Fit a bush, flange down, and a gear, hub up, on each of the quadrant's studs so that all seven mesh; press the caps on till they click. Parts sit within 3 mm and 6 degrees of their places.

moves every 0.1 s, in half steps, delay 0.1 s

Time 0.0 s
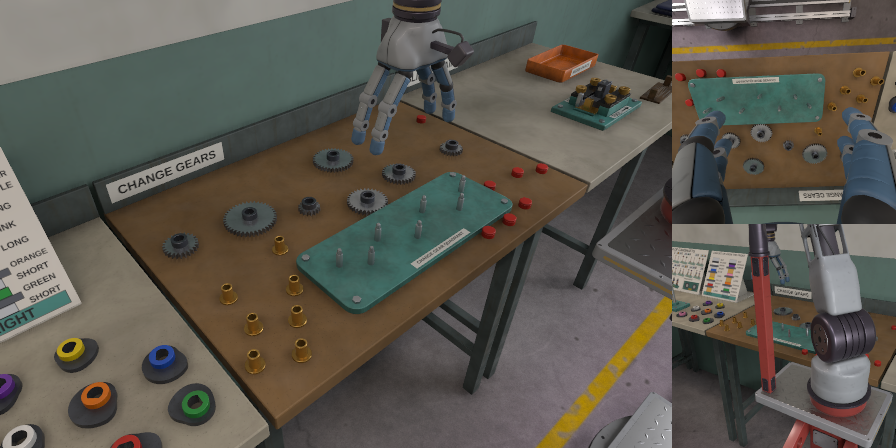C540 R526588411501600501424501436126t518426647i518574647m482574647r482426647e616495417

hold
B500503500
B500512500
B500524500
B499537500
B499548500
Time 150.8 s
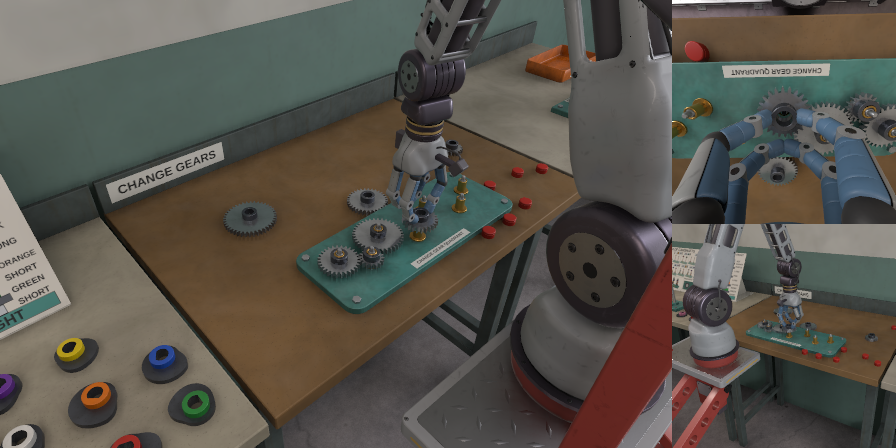C540 R537639429500600500425500434022t518482646i518520646m482505642r482495641e557494386

R500514500i498459477
R500518500i498459477
R500516500i498459477
R500514500i498459477
R500514500i498459477
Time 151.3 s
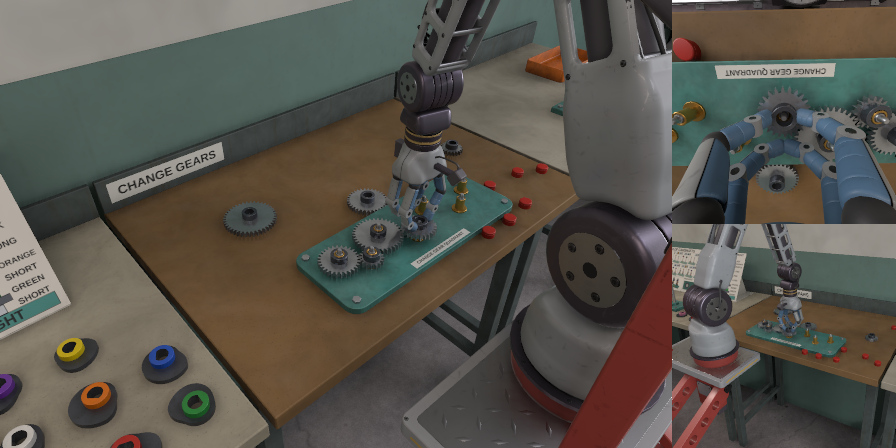C540 R537643429500600500425500434022t518482646i518520646m482505642r482495641e556496390

R500514500i498459477
R500512500i498459477
R500508500i498459477
Ri498459477
Ri498460478
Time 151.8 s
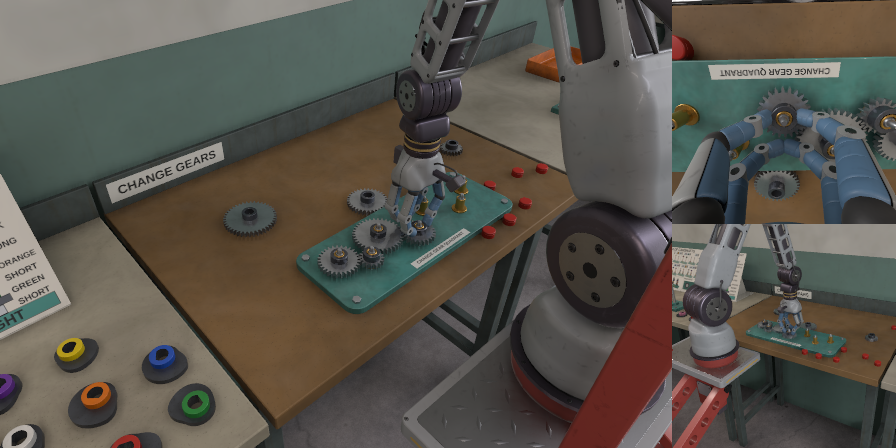C540 R537646429500600500425500434022t518482646i518520646m482505642r482495641e554497392

Ri498459477
Ri498459477
Rt500521491i498468485m500481490r500519490
R500498500t500508497i499488496m500493497r500507497
Rt500499500i500500501m500499500r500500499
R500498500i500501500m500500499r500500499
Rm500500499r500500499
Rt500500499i500500499m500501499r500500499
Rt500498499i500502499m500502500r500498500
Rt500493500i500506499m500510502r500490502
R500496500i500506500m500515504r500486504
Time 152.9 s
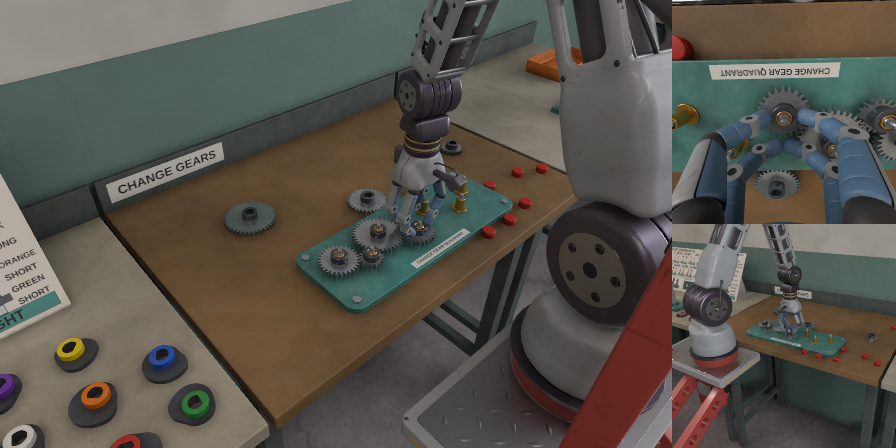C540 R537646429500600500425500434030t518478646i518523646m482508642r482491642e554497392

R500484500t500497501i500503501m500514504r500486504
R497470501i500499500m500510502
R482464502t500501500i500498500r500495501
R461466508r500497501
R432474515500502500500
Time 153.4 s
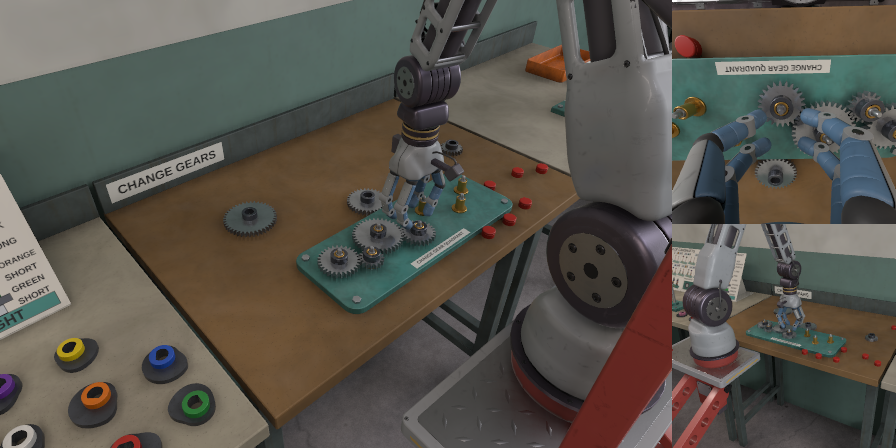C540 R535640429500600500425500434037t518474647i518526646m482525646r482476646e556495388

R409480520
R393486522499502502500r500499500
R391490523499504502500
R389494524
R389498524500504500500m500501500
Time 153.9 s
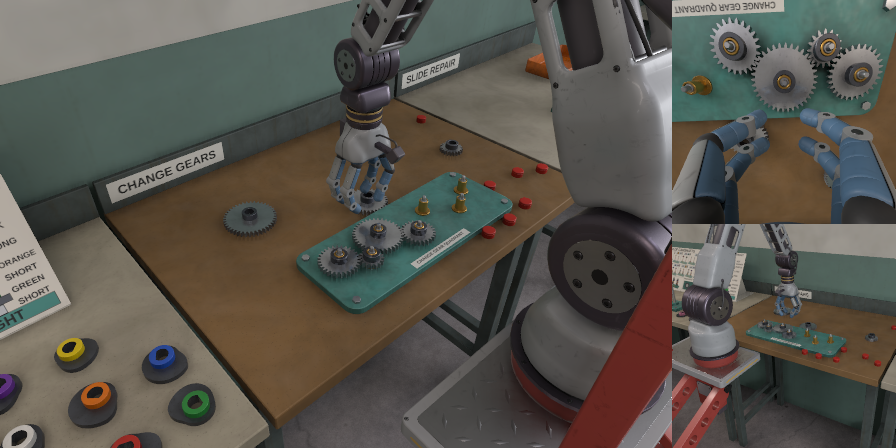C540 R511636434500600500424500435036t518474646i518526646m482525646r482474646e546497387

R389500524
R388504523499504502500
R389508524
R391512523500504500500
R391514523
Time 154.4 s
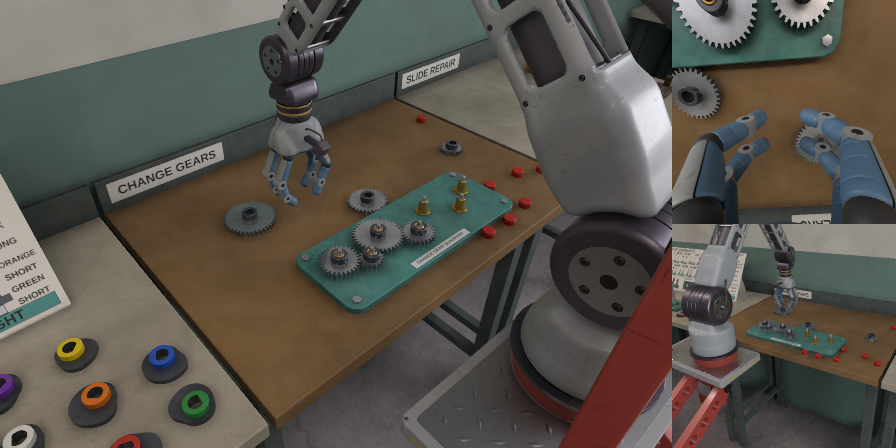C540 R482637441500600500422500438036t518474646i518526646m482526646r482474646e531506392

R393520522501502503500
R409526520501502503500
R427530516
R454532510
R477530506
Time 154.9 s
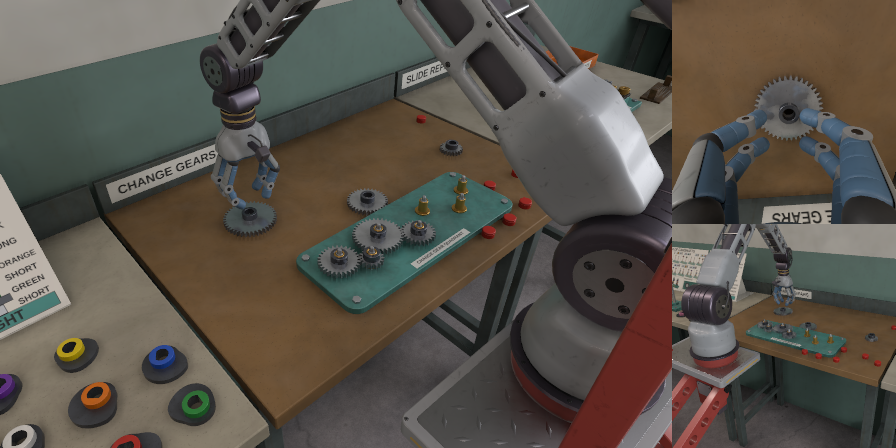C540 R459643446500600500421500439036t518474646i518526646m482526646r482474646e516520396

R493518503
R497508501
hold
R500502500
hold
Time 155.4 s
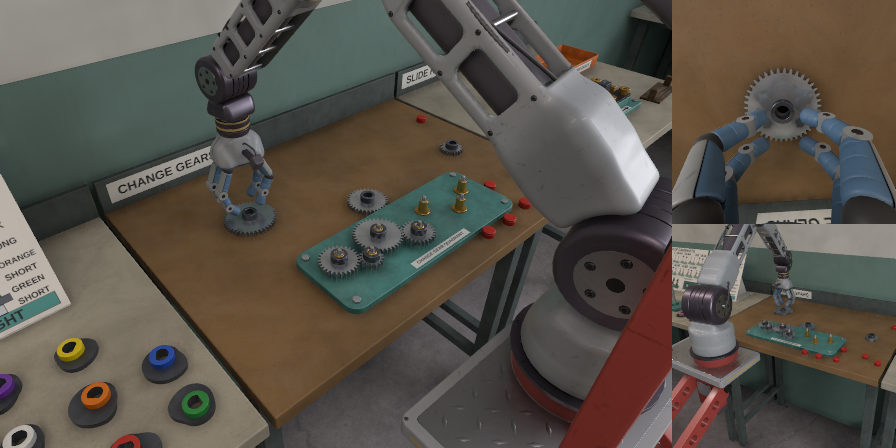C540 R457646446500600500421500439036t518474646i518526646m482526646r482474646e513524398

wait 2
R501508503
R501516503
R501520503
R500518500
R500514500
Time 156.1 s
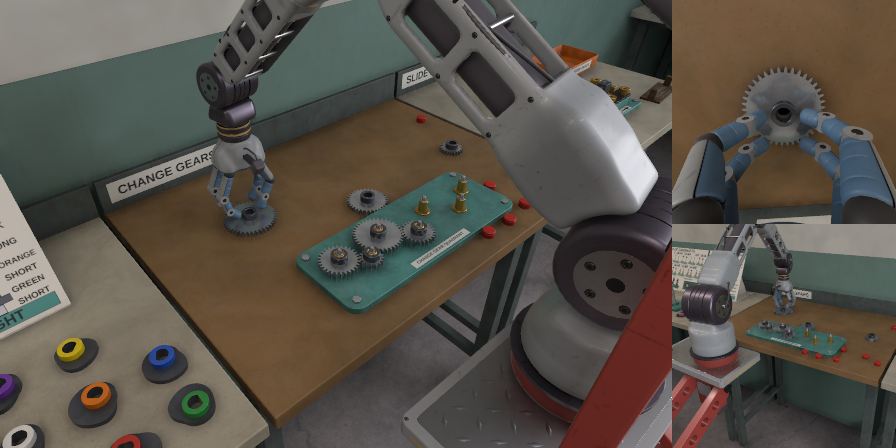C540 R457649446500600500421500439036t518474646i518526646m482526646r482474646e513526398

R500508500
hold
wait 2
R500502500t500503500i500497500m500498500r500503500
Rt500506500i500493500m500494500r500507500
Rt500509500i500490500m500491500r500510500
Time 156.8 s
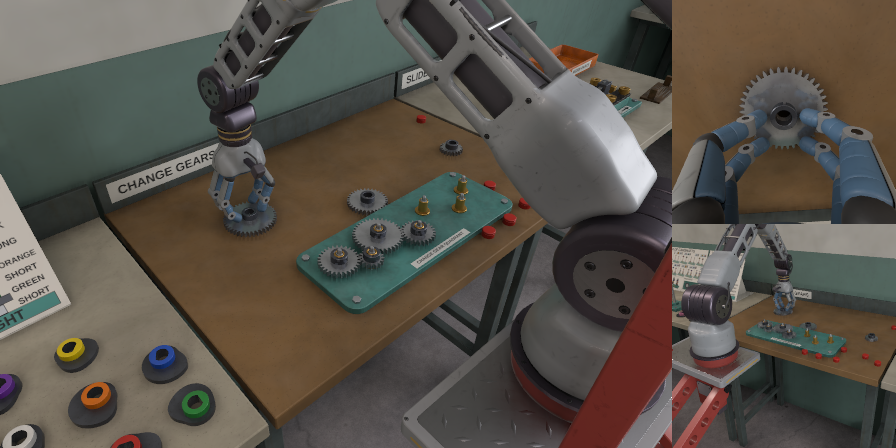C540 R457651446500600500421500439035t518475646i518525646m482526646r482475646e512527399

R500502500t500502500i500499500m500499500r500501500
Rt500507497i500488496m500490497r500510496
Rt500518492i500474488m500477490r500523489
Rt500527487i500462479m500466481r500534480
Rm500475486r500525486
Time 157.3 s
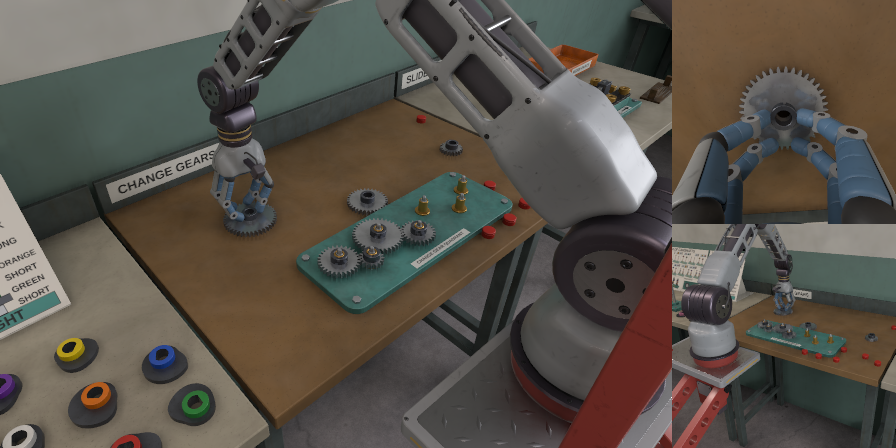C540 R457651446500600500421500439024t518480646i518520646m482511643r482490642e512527399

Rt500528487i500461479m500478488r500521488
Rm500479488r500521489
Rt500527487
R501498498
R506484499
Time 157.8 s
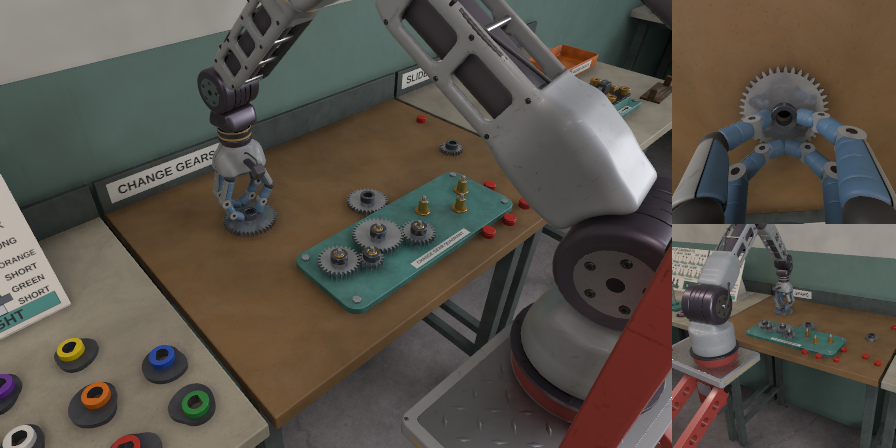C540 R457651446500600500421500439023t519481646i518520646m482506641r482496641e512527399

R513466499
R538448501
R565440503
R590446503498498499500
R601458503
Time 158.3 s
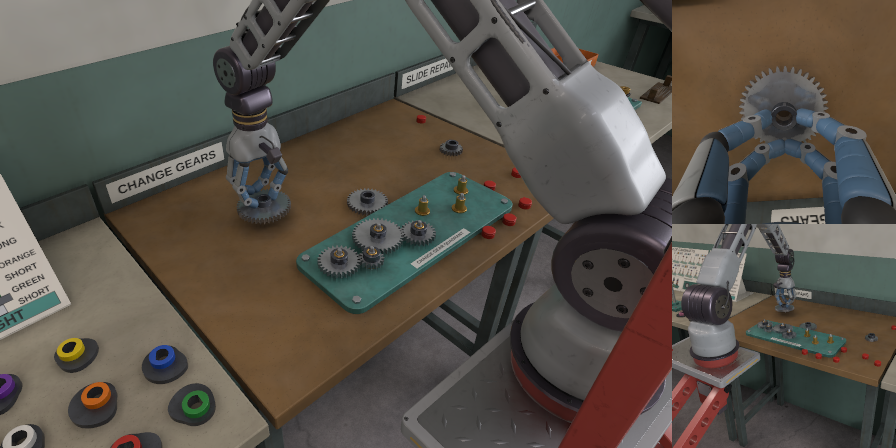C540 R467641447500600500421500439023t519481646i518520646m482506641r482496641e518519397

R610470502498498499500
R610474502500496500500
R610480502
R611484503499496497500
R611486503
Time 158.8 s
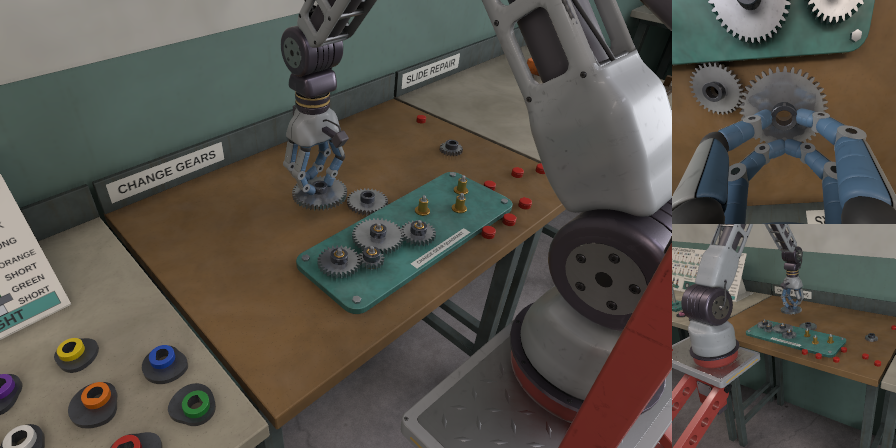C540 R495635447499600500422499437023t519481646i518520646m482506641r482496641e535506395

R611488503499498497500
R611492503500498500500
R611494503500496500500
R608496501
R603498502499498497500
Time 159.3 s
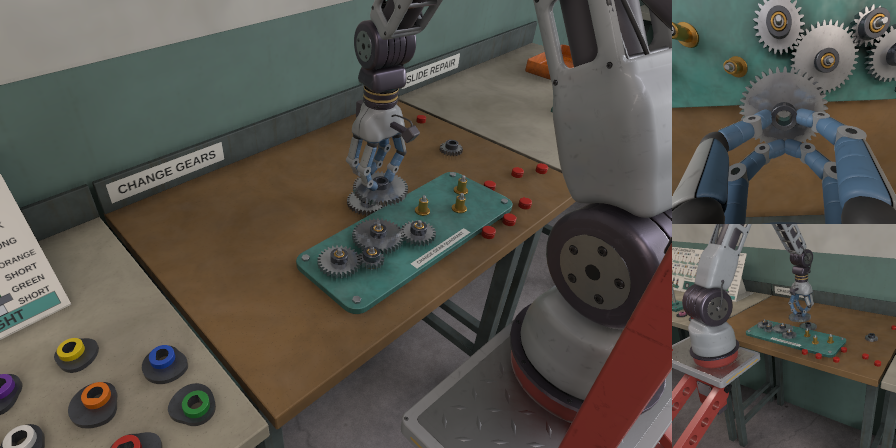C540 R523634448499600500424499435023t519481646i518520646m482506641r482496641e551499393

R588500502
R569502501
R545504501
R526506501
hold
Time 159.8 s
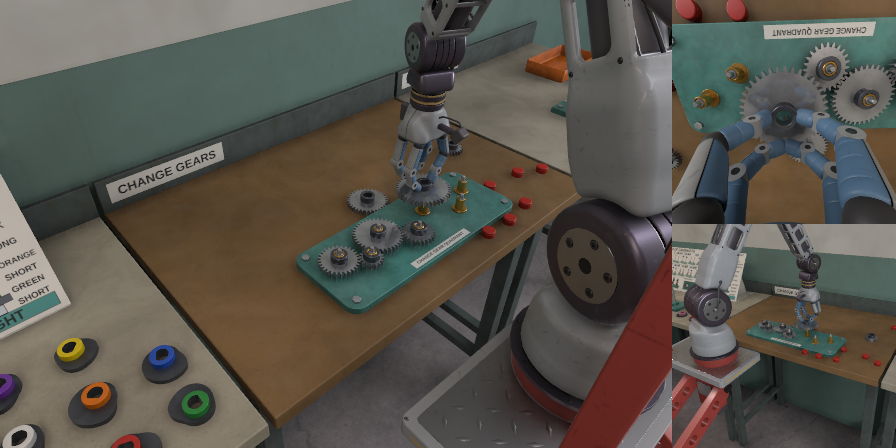C540 R542635448499600500425500434023t519481646i518520646m482506641r482496641e560497393

R503500499
hold
R500498500
hold
hold
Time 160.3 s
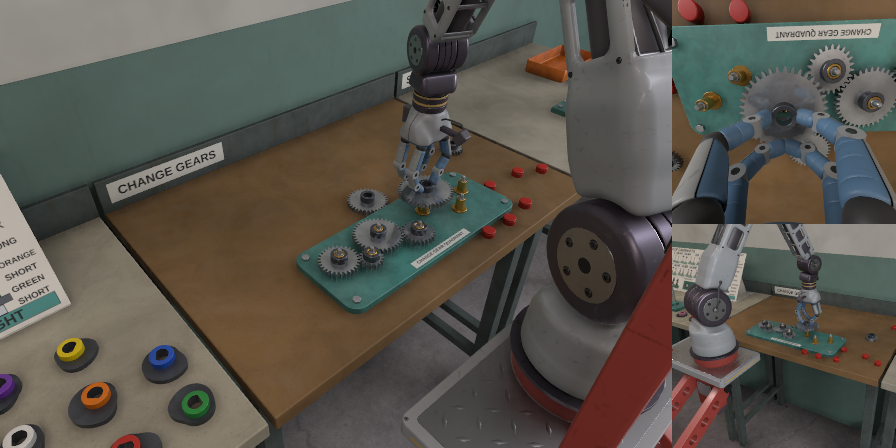C540 R542636448500600500425500434023t519481646i518520646m482506641r482496641e560497394

R500502500
R499508502
R499512502
R499512502
R500512500
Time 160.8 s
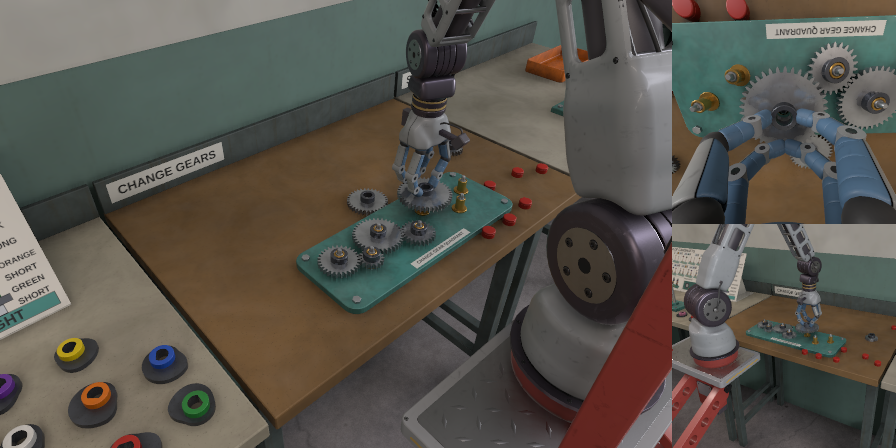C540 R542638448500600500425500434023t519481646i518520646m482506641r482496641e560498396

R500510500
R501512498
R500514500
R500514500
R500514500
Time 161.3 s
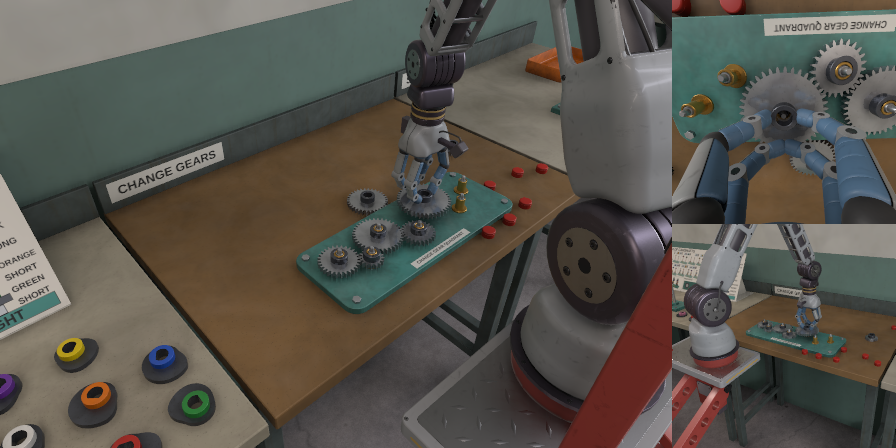C540 R542642448500600500425500434023t519481646i518520646m482506641r482496641e559500399

R501514498
R501514498
R500514500
R500510500
hold
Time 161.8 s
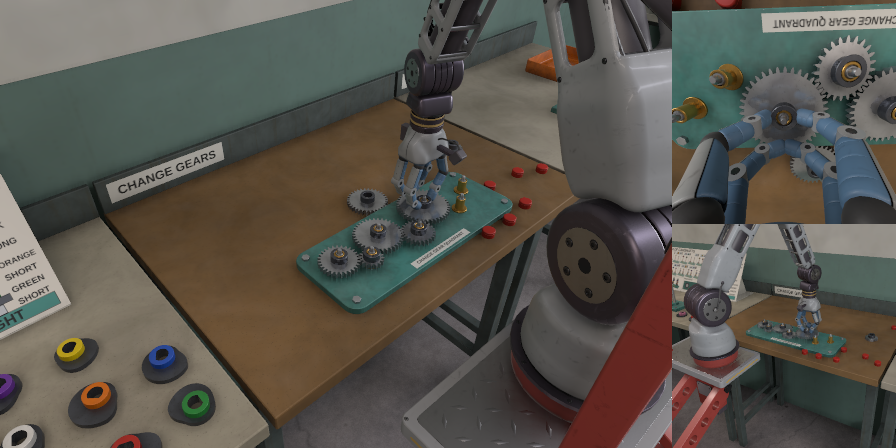C540 R542646448500600500425500434023t519481646i518520646m482506641r482496641e558502401

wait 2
R500498500t500514495i500478492m500488495r500511495
R500496500t500499500i500499500m500499500r500501500
Ri500501500m500500499r500499500
Rm500500499
Rt500500499i500500499m500500499r500500499
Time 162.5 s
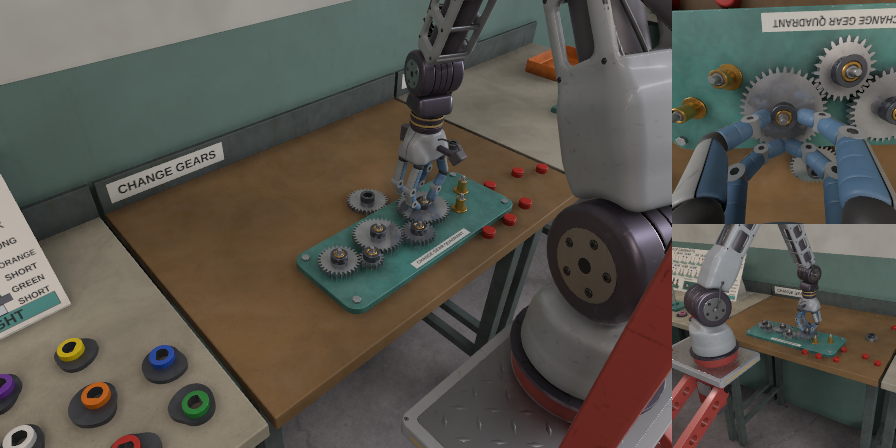C540 R542646448500600500425500434027t519479646i518522647m482508642r482494642e558502401

Rm500501500r500500499
Rt500496500i500504500m500505501r500495501
R500498500t500493501i500505500m500512503r500487503
R500484500m500513504r500485504
R501470503t500498500i500501500m500511503r500487503
R508464517t500501500m500507502r500492502
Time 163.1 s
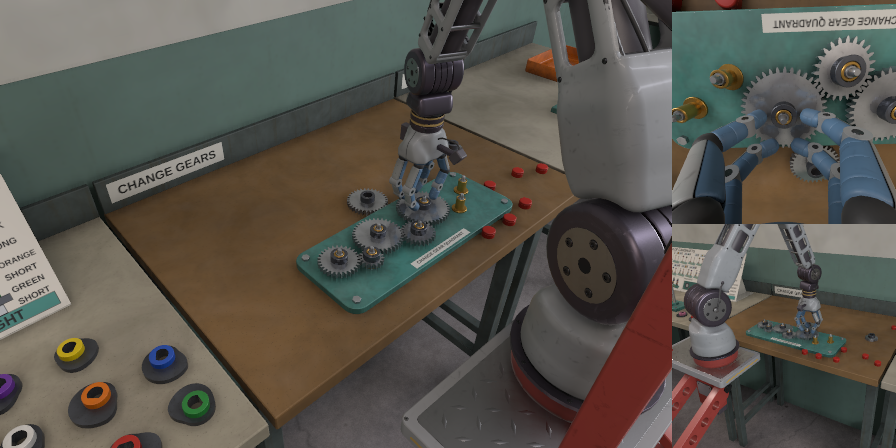C540 R542645448500600500425500434038t519473646i518527646m482518644r482483644e558501401

R516466537500498500500m500504501
R526472566500494500500r500497501
R534478586500492500500m500502500
R541486600500492500500
R541490603500492500500
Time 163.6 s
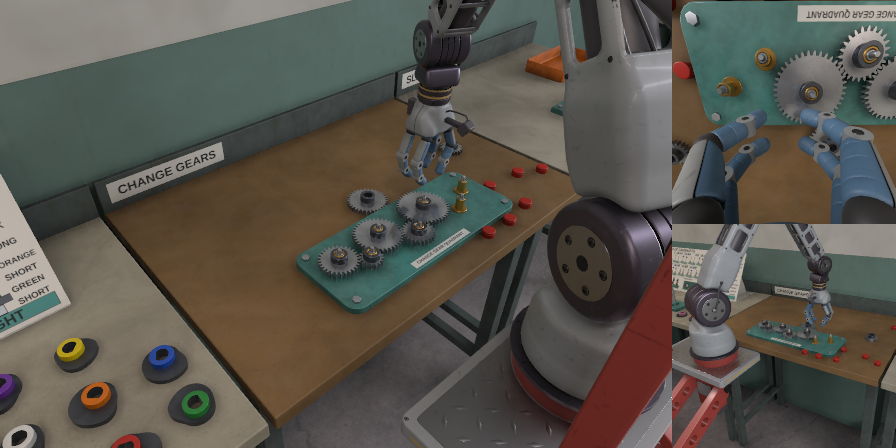C540 R547637460500600500427500432037t519474646i518526646m482525646r482475646e562501402

R542496606501490498500
R542500606501488498500
R542504606501488498500
R541510603502490501500
R540514602502490501500
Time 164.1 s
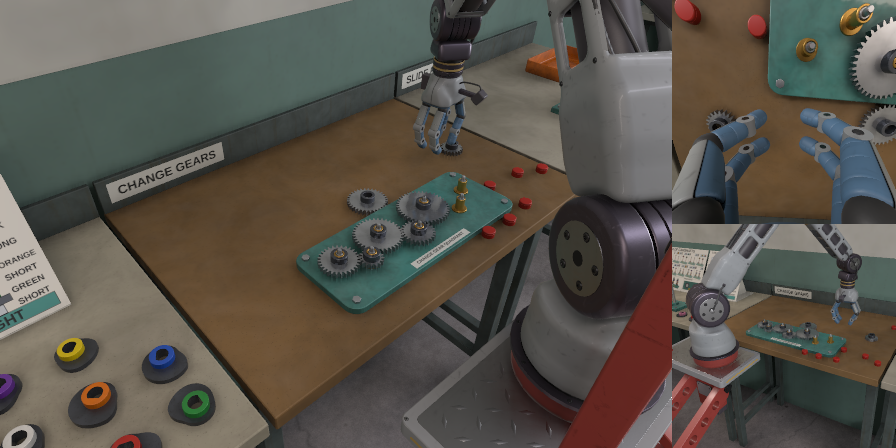C540 R558636487500600499433500426037t519474646i518526646m482526646r482474646e567512416

R539520599502492501500
R535528587501492498500
R528532570
R517532543
R508528520502498501500
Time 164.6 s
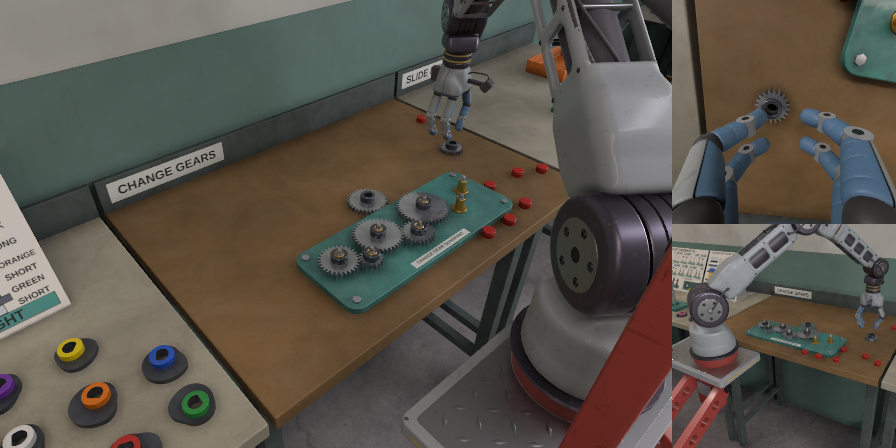C540 R567642510500600499439500421037t519474646i518526646m482526646r482474646e572528431

R503518507
R501510503
hold
hold
hold
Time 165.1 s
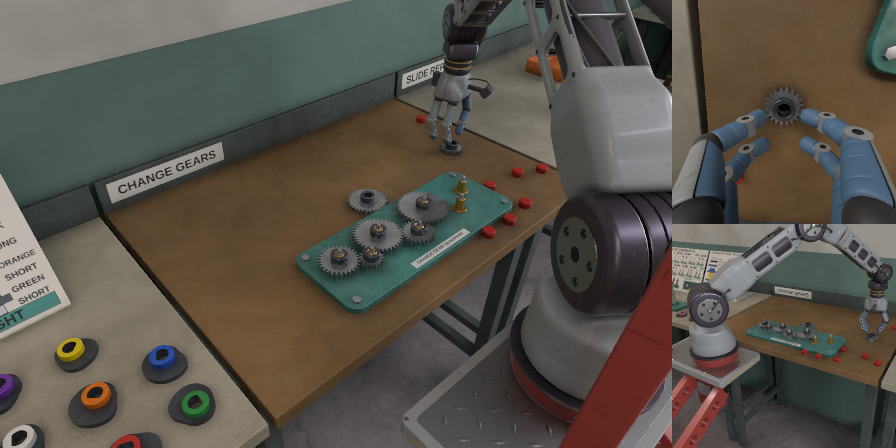C540 R568646513500600500439500420037t519474646i518526646m482526646r482474646e572532433

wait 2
R501508498
R502516497
R501520498
R500518500
R500514500
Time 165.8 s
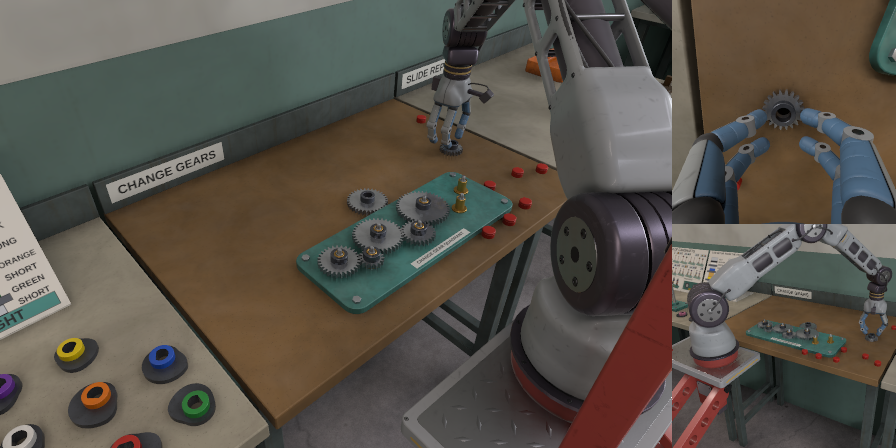C540 R568649513500600500439500421037t519474646i518526646m482526646r482474646e573533434

hold
R500502500
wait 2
R500502500t500503500i500497500m500497500r500503500
Rt500506500i500494500m500494500r500506500
R500502500t500509500i500491500m500491500r500509500
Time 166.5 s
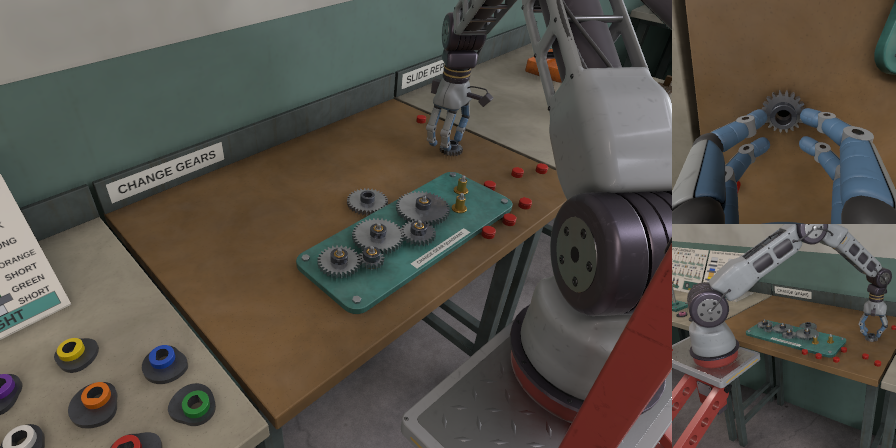C540 R568650513500600500439500420035t519475646i518526646m482526646r482475646e572534434

Rt500502500i500499500m500499500r500501500
Rt500506498i500490497m500491497r500509497
Rt500515493i500477490m500480491r500520491
Rt500524489i500466483m500469484r500531484
Rt500523489i500467483m500477487r500523487
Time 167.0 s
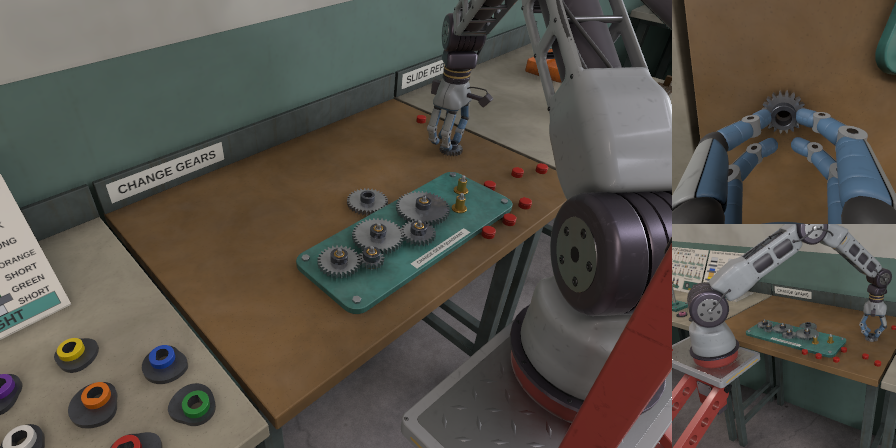C540 R568651513500600500439500420025t519480646i518520646m482512643r482489643e572534435

Rt500526489i500464482m500480490r500520490
R500496500t500526488i500464481r500520489
R499482497
R499464487
R495450461t499515492i500475486m500476486r500524486
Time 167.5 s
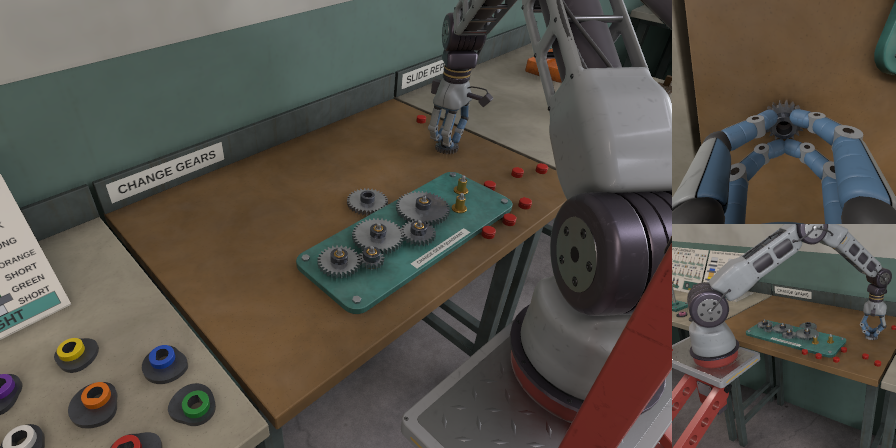C540 R568649513500600500439500421000t519493641i518507641m482505641r482495641e572534434

R492444434t499510496i500482492m500484492r500518491
R488448410t499509496i500483492r500517491
R485460398498502499500t499510495i500483490m500484491r500519490
R485472391t499509496i500485492m500486493r500516492
R486480389500502500500t499506497i500489494m500490495r500512494
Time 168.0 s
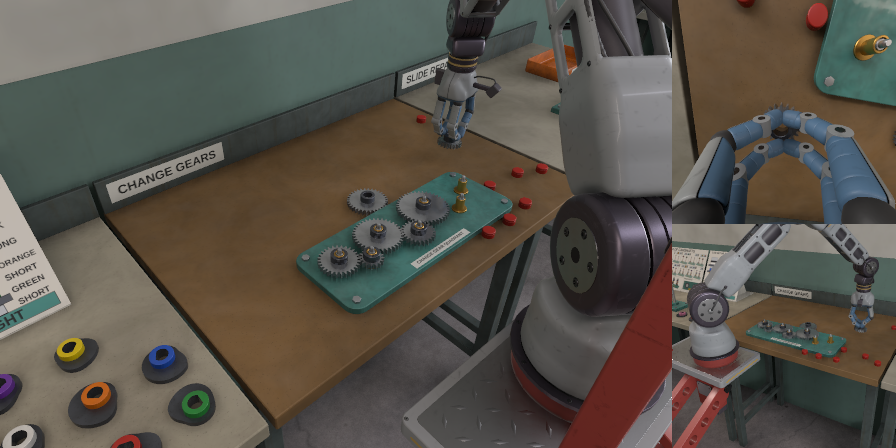C540 R566637495500600500439500421000t520493642i518505642m482505642r482494642e572516421

R487484387500502500500t499503499i500493497m500494498r500508497
R485488386t499499500i500498499m500498499r500503499
R486494389t499497501i500502500m500501500r500500501
R487498395t499497501i500505502m500503501r500498501
R487502409t499497501i500505502m500504501r500497501
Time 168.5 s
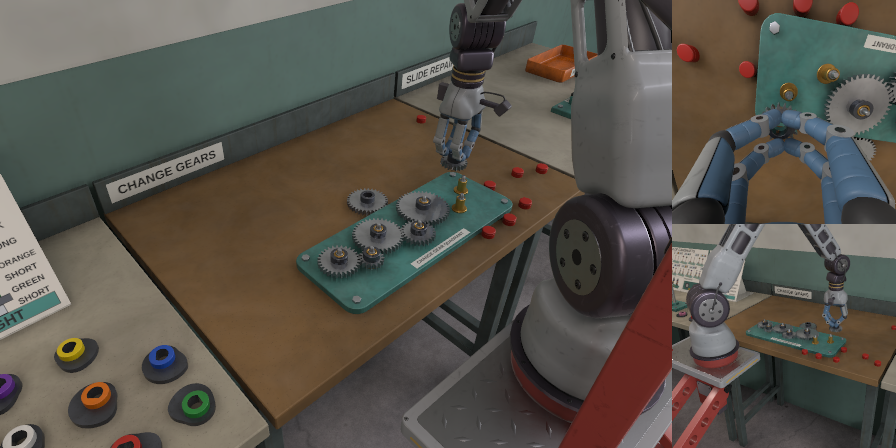C540 R562634466500600501438501421000t519491644i518505642m482507643r482493643e570501403

R490506426t500496503i500508504m500507504r500493503
R495510451m500506503
R496512473
R500510490t500499500
R499506497500502500500
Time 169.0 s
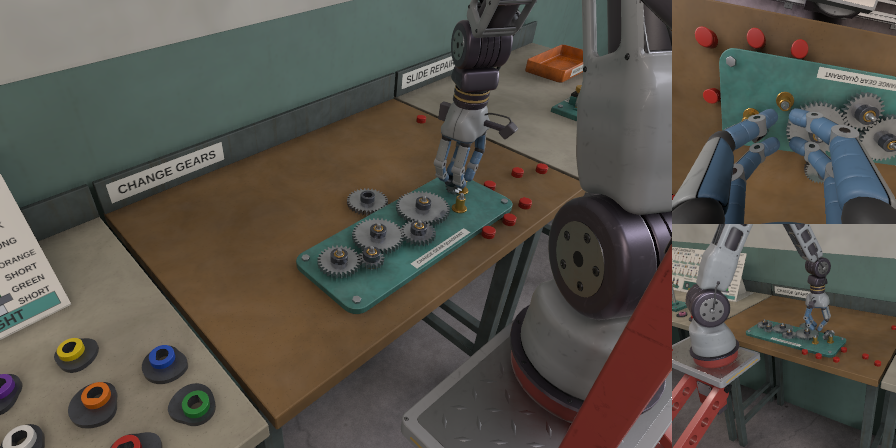C540 R560635450500600500438500421012t519486647i518514646m482514646r482487646e569496394

hold
hold
hold
R499494502495496497500t500496500i500504500m500504500r500496500
R498490503493492493500t500493500i500507500m500507500r500492500
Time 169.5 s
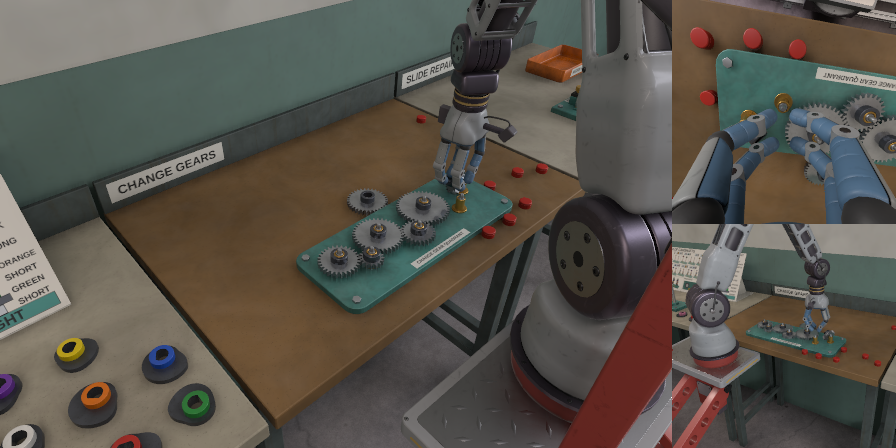C540 R560636449500600500438500422013t519485646i518515647m482514646r482486647e569496395

R496490507491490489500t500490500i500510500m500510500r500490500
R496490507490488486500i500508500m500509500r500491500
R494492508490484483500
R496492509489484481500
R495494511487482479500i500501500m500501500
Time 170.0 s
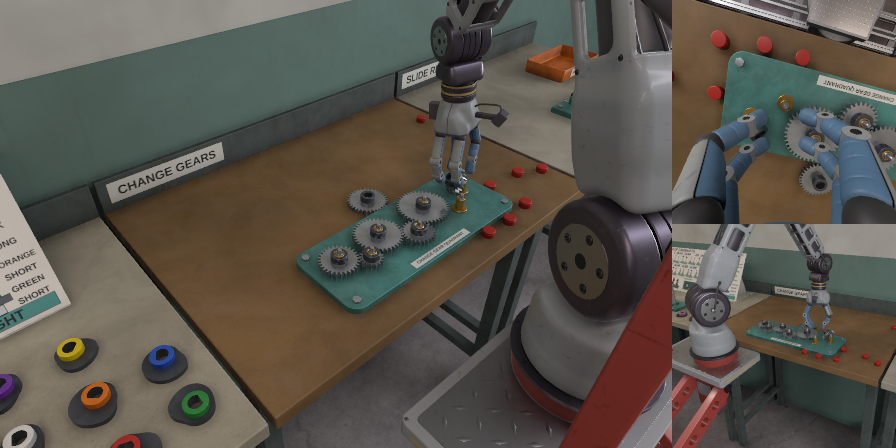C540 R560633451512599493447500415035t519475646i518525647m482526646r482474647e566498397

R495496511487480477500
R495496511488478475500
R494498513486478474500
R494500513487478472500
R492504512489478471500
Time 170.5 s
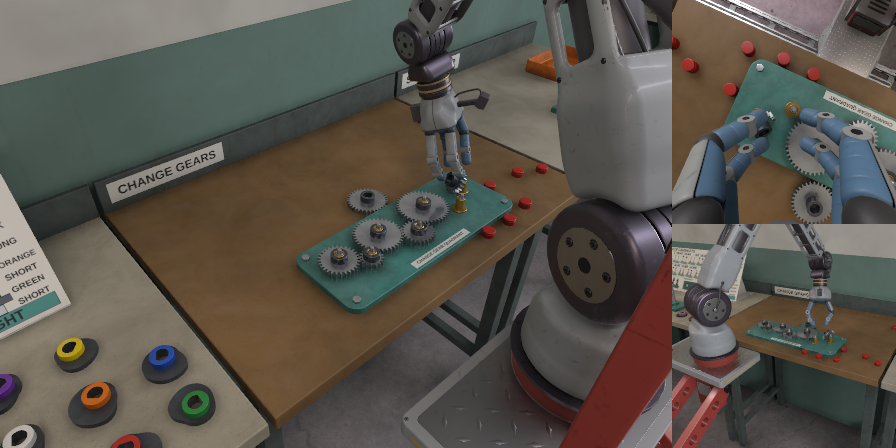C540 R559632454535592486463500407035t519474646i518526647m482526646r482474647e558502402

R493502510491476470500
R493504510492476468500
R493506510494476469500
R493508510494476469500
R493508510496478471500
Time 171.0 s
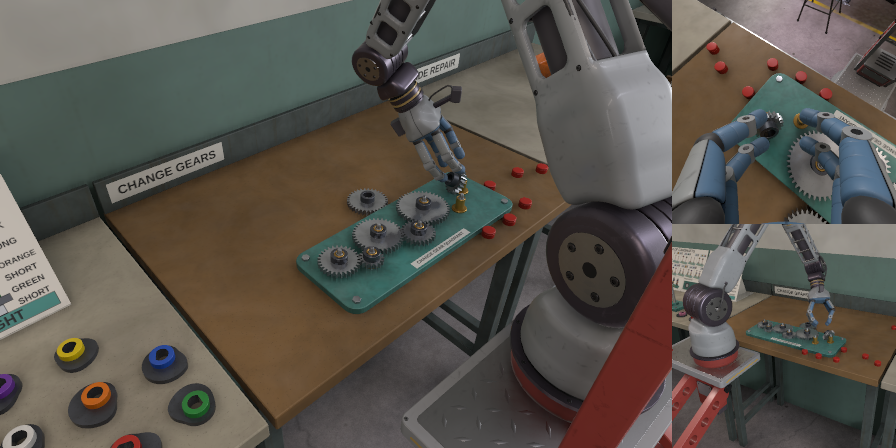C540 R558633457561579490483500401035t519474646i518526647m482526646r482474647e547510408

R492510509497478469500
R493512507499478470500
R493512507499480473500
R496512507500482476500
R497512505501482477500
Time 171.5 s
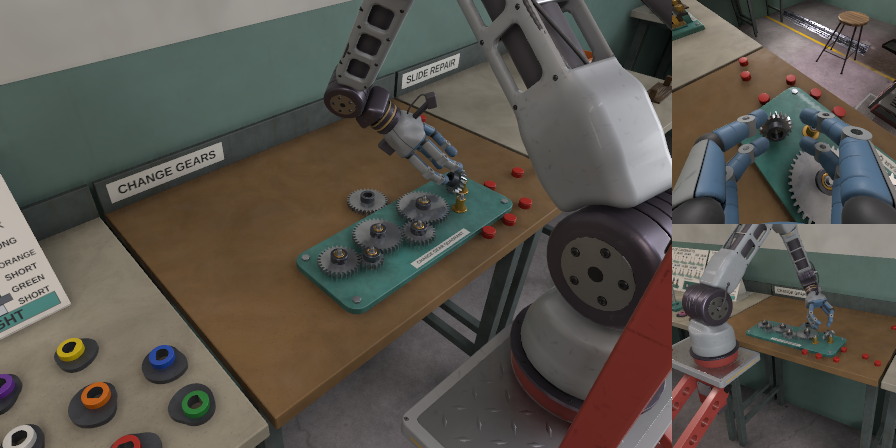C540 R557635459580560501502500400035t519474646i518526647m482526646r482474647e536519411

R498514503502484479500
R498512503502486482500
R498512503501488484500
R499510502502490487500
hold
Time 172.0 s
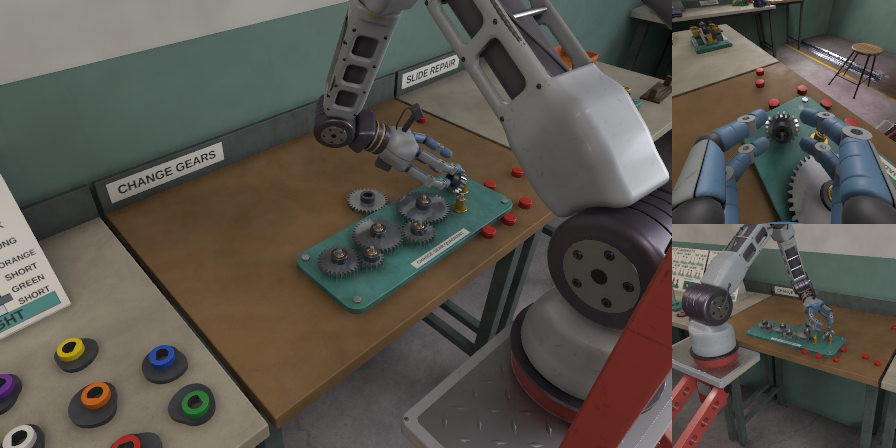C540 R556637461588546513515499401035t519474646i518526647m482526646r482474647e529526413

R500500500
hold
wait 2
R508502503501498503500
R515502506499496504500
R521504505
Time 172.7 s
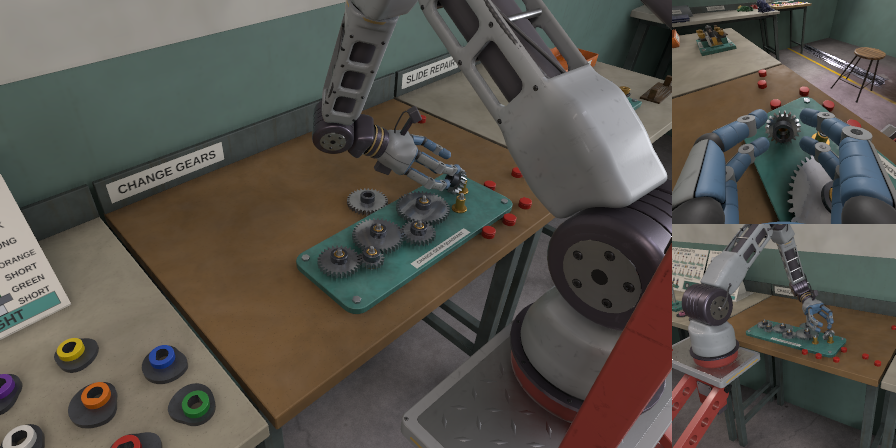C540 R557638461588545515517500401035t519474646i518526647m482526646r482474647e528527414

R519508503
R515510503
R512508503
R509504501
R506502502
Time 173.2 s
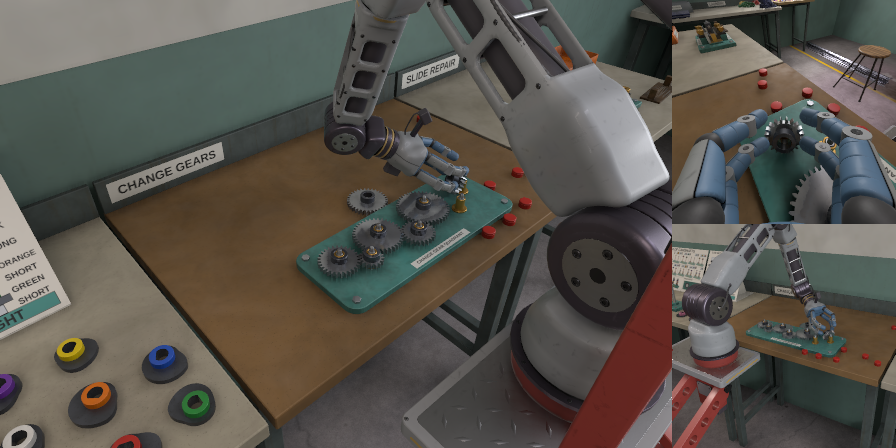C540 R561640462587546516518500402035t519474646i518526647m482526646r482474647e530527415

hold
hold
hold
Rm500490500r500510500
Rm500477493r500524493
Rm500474490r500526490
